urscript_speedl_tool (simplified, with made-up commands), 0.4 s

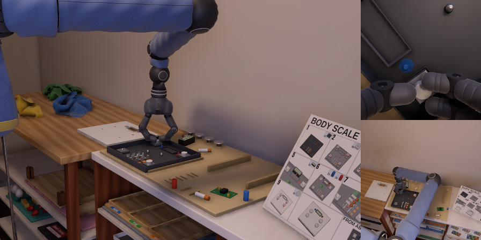R -80 553 1758, -3 100 1, -100 -3 4, 7, tips 0 -17 158, 15 10 160, -15 16 160. Base. Camera 588, 0 26 97, 100 -2 0

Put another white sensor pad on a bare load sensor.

speedl(in_tool([0.000, -0.001, 0.002, 0.00, 0.00, 0.00]), a=5)
rq_move(232)
set_thumb([0.000, -0.011, 0.002])
set_index([0.000, 0.009, -0.001])
set_middle([0.000, 0.015, 0.003])
set_base([0.000, 0.000, 0.000])
